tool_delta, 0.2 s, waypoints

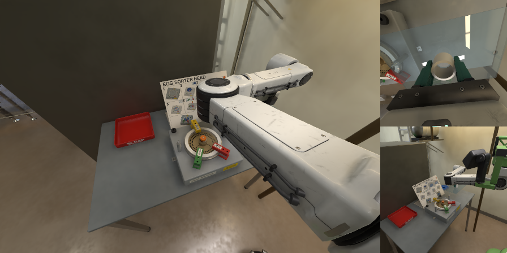R 334 426 472, 1 100 -1, 94 0 34, 50. Base. Camera 1445, 0 75 66, 100 0 0

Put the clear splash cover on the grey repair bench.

R501530548500501500490 B500500500
